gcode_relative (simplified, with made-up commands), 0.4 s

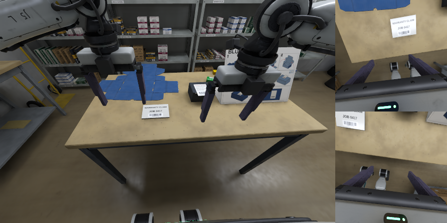R 387 -206 173, 0 0 -100, 0 -100 0, 128. L 463 131 196, 0 0 -100, 0 -100 0, 128. Base. Camera 147 -6 452, 70 -4 -71, -6 -100 0

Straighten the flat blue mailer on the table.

T1 G91 G1 X0.4 Y1.1 Z0.2
T2 G91 G1 X-0.6 Y1.1 Z0.0
M100 (base) 85.2 6.9 8.9
